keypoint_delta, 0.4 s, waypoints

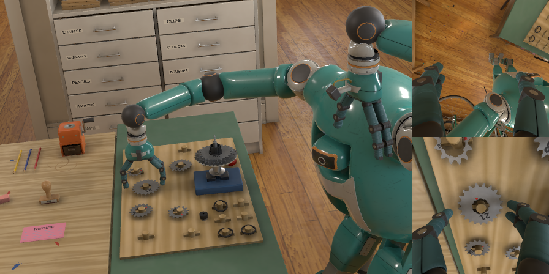R -273 1049 1692, 2 100 0, 100 -2 9, 98, tips 0 -60 146, 12 55 147, -12 55 147. L 269 622 1127, 0 100 0, -42 0 91, 126, tips 0 75 145, 12 -74 147, -12 -74 147. Base. Camera 1092, -3 47 88, 100 7 0

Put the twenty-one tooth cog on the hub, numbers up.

R500500500506500501494500499t500503500i500498500m500497500 L500500499500500501500501501 B500500500
